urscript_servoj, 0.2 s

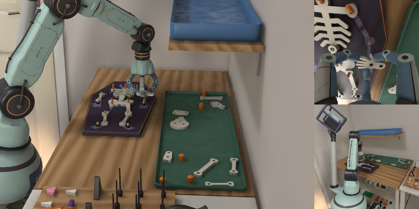R joints -34 11 99 -9 58 66, 414 252 43, 1 0 -100, 89 -46 1, 35, tips 0 -26 132, 22 13 132, -22 12 132. Torso joints 28. Base. Camera 565 -1535 745, -5 92 -38, 100 5 1
servoj([-0.5948, 0.1998, 1.7263, -0.1646, 1.0122, 1.1496])
rq_move(192)
set_thumb([0.000, -0.026, 0.132])
set_index([0.022, 0.013, 0.132])
set_middle([-0.022, 0.012, 0.132])
set_torso([0.028])
set_base([0.000, 0.000, 0.0000])

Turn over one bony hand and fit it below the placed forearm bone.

servoj([-0.6133, 0.1363, 1.8184, -0.1704, 0.9859, 0.9305])
rq_move(198)
set_index([0.021, 0.012, 0.131])
set_middle([-0.020, 0.012, 0.131])
